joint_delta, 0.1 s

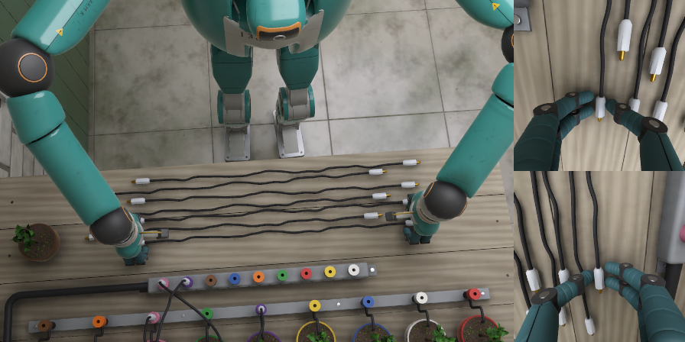R joints 98 57 -121 79 115 -50 29, 516 -319 16, -1 1 -100, 100 -1 -1, 15, tips 0 -16 145, 12 16 146, -12 15 146. L joints 99 53 -121 81 -68 50 -144, 518 278 17, 0 1 -100, -100 1 0, 15, tips 0 17 145, 12 -16 146, -12 -16 147. Torso joints 482. Base. Camera 707 -79 1221, -27 2 -96, 8 100 0

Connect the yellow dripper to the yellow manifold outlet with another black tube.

R499501499499499500499501t500501501i500499501m500499501 L499499499499498497502499t500501500i500502500m500502500 B500500500
